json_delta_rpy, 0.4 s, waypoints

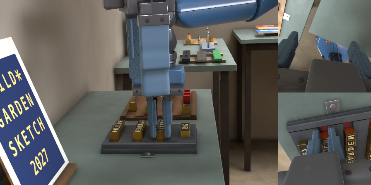R 478 -59 858, 0 0 -100, 97 -26 0, 16. L 550 265 1028, 0 0 -100, 0 -100 0, 94. Base. Camera 630 779 1125, -13 -97 -22, -99 14 -5

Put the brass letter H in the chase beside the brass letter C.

{"right": {"position": {"x": -0.1, "y": -0.7, "z": -1.4}, "rotation": {"roll": 0.0, "pitch": -0.3, "yaw": 0.0}, "grip": 0.30}, "left": {"position": {"x": -0.2, "y": -0.2, "z": 0.1}}}
